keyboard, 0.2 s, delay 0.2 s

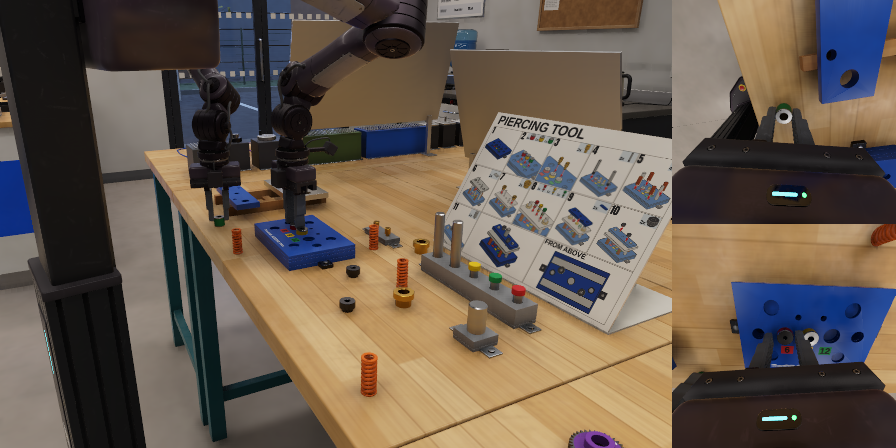R -89 354 1052, 0 100 0, 55 0 -84, 31. L -275 378 1157, 0 100 0, 98 0 19, 23. Base. Camera 403, 0 33 94, 100 1 0

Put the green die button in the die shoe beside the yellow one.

R> d25 r21 s26 L> d2 r10 s3 x14
